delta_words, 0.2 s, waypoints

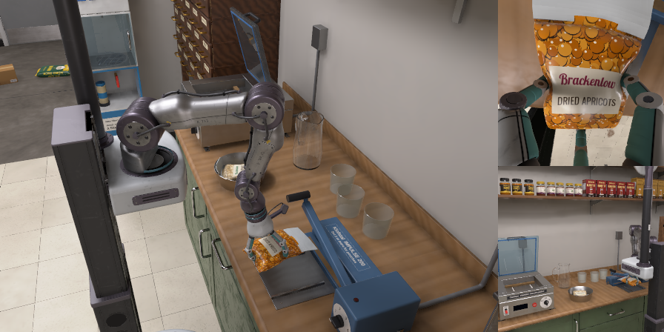R 52 860 874, 24 97 -2, 5 -4 -100, 82, tips 0 -48 123, 47 27 123, -35 20 123. Camera 939, 0 55 84, 100 0 0

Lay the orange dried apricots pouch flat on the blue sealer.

R right 15 down 9 near 28 tipaway 2 cw 9 tipleft 6 close 12t500503500i492496501m504498500
